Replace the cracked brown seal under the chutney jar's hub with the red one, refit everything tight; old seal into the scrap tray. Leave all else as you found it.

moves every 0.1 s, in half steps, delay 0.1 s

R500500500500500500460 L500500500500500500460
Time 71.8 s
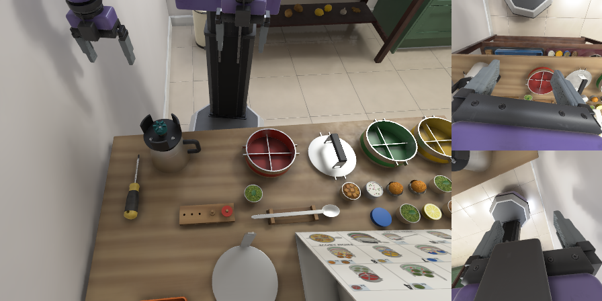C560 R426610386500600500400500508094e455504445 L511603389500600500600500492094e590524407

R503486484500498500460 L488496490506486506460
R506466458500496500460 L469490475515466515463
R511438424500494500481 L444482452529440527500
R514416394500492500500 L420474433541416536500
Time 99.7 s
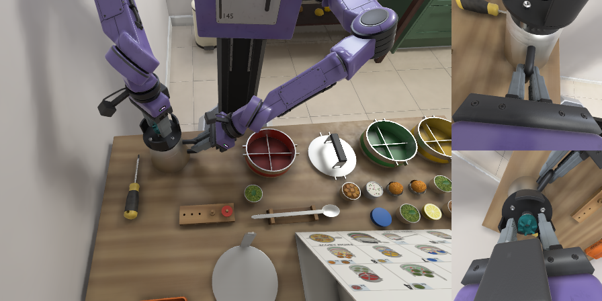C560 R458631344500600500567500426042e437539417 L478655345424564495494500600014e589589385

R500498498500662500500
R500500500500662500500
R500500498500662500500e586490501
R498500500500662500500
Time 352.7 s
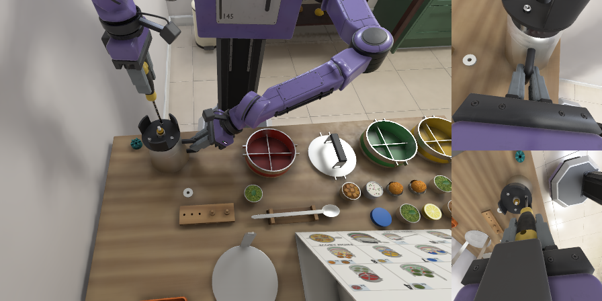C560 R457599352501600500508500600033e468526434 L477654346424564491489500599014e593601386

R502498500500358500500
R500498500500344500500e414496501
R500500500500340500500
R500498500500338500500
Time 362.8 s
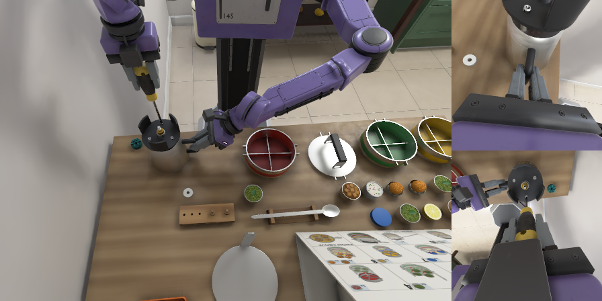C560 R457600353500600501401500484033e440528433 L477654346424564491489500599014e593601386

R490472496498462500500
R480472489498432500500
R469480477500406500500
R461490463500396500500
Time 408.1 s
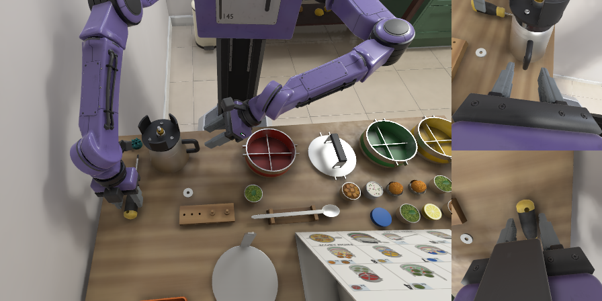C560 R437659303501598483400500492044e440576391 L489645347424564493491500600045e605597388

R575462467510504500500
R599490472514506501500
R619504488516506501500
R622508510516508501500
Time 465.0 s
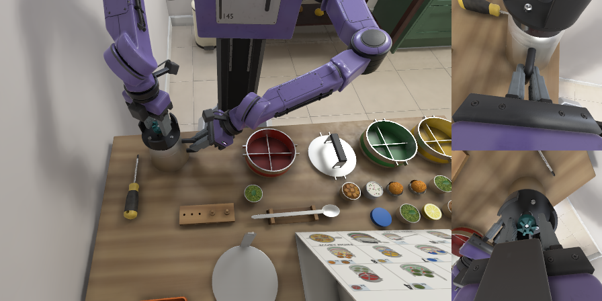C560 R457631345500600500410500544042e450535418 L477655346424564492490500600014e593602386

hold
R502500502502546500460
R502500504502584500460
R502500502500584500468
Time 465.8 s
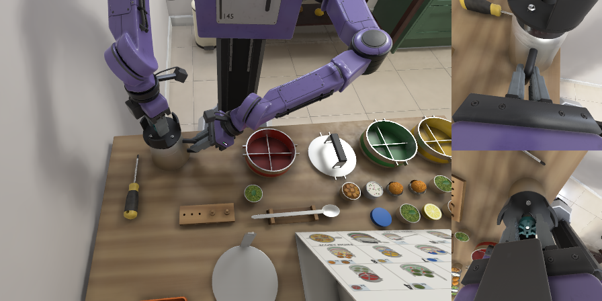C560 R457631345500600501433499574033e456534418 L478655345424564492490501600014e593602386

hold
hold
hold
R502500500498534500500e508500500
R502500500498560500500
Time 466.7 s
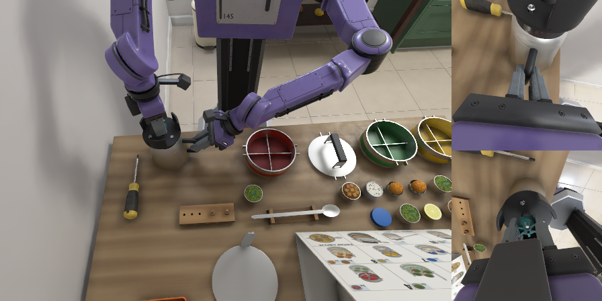C560 R457631345499600500457499590032e459534418 L477655345424564492490500599014e593602386

hold
hold
hold
R502500498498548498500
R502502498498586500500
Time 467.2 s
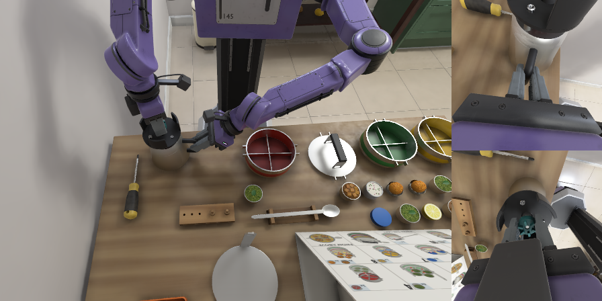C560 R457631345499600501458499591031e459534418 L477654345424564492490500599014e593602386

R502500498498588500500
R504500498498560500500
hold
hold
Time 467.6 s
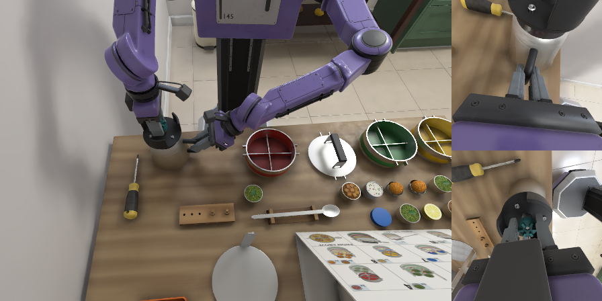C560 R457631345499600501494499600033e464534418 L478655345424564492490500599014e593602386

hold
R502500496498504498500
R502500496498514498500
R502500496498532498500
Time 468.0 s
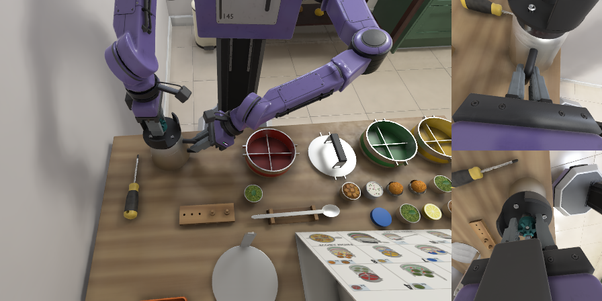C560 R457631345499600501497499600033e465534418 L478655345424564492489500599014e593602386

R502500496498542498500
hold
hold
R500500496498508500500
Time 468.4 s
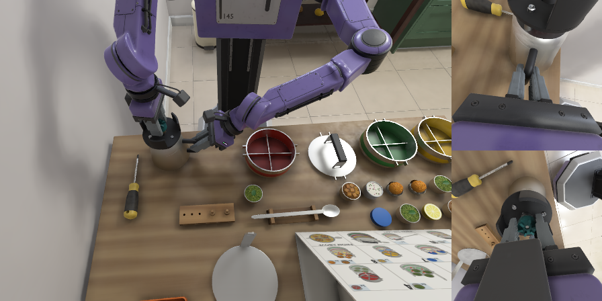C560 R458631345500600501513499599033e466535417 L478654345424565492489500599014e593602386

hold
hold
R500500498498532500500
R500500498498558500500
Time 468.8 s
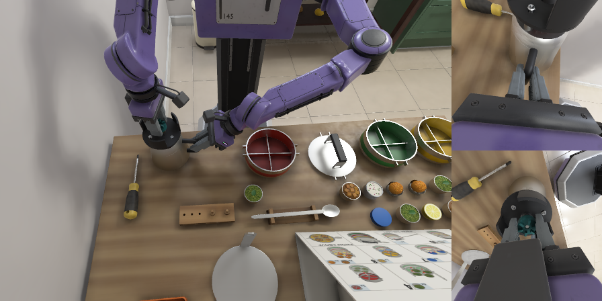C560 R458631345500600501515499599033e467535417 L477654345424565492489500599014e593602386

R500500498498558500500
R502500496498538500500
hold
hold
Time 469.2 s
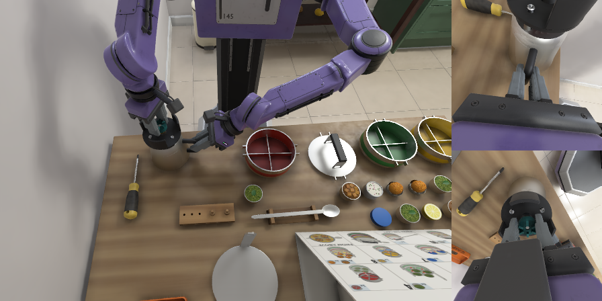C560 R457631346500600501540499592031e470535417 L477655345424564492489500599014e593602386

hold
hold
R500500500500500500500 L500500500500500500500
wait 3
R500500500500500500529 L500500500500500500536
hold
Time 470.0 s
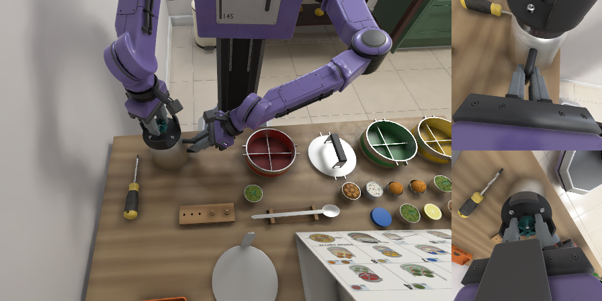C560 R457631346500600501541499591035e470536417 L478655345424564492490500599014e593602386

hold
hold
R500490500498502500500 L508494502
R502466498 L524478507
R502440498 L546458510498502500500
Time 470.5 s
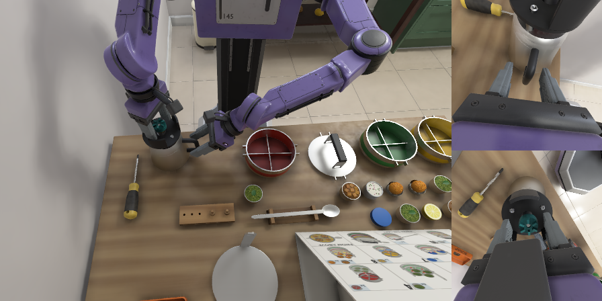C560 R457631345500600501541499591060e470535418 L478654345424564492490500599050e593602386

R502418500498502500500 L568440510
R498412510 L578434511
R493416522 L572440509
R489428534 L554454506
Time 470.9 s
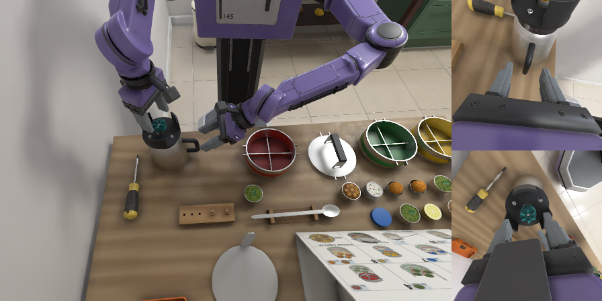C560 R458620345500600500542500591060e470532422 L486647347424564492490501600050e603598388

R487442540 L530472503
R487456538
R491474526
hold
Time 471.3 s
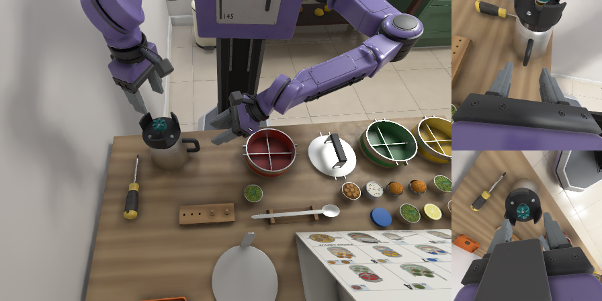C560 R456610351500600499542500591060e469528430 L493641347424564492490501600050e609595390

hold
R500498500
L502500500
hold
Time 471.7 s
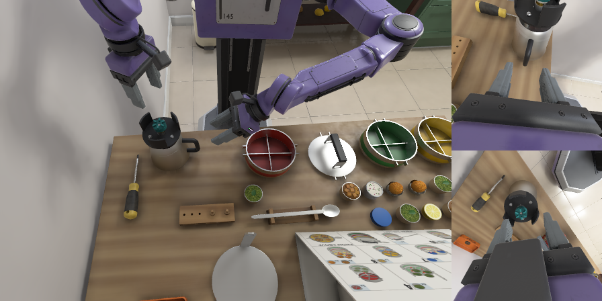C560 R455608353500600500542500591060e469527431 L493641347424564492490500600050e609595390

hold
hold
hold
hold
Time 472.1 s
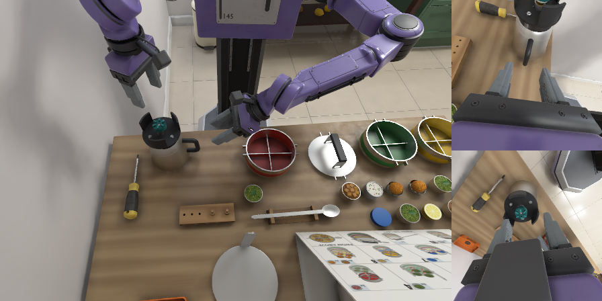C560 R455608353500600500542500591060e469527431 L493641347424564492490500600050e609595390

hold
hold
hold
hold
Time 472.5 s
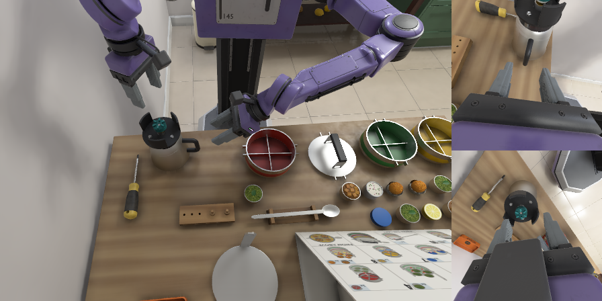C560 R455608353500600500542500591060e469527431 L493641347424564492490500600050e609595390

done
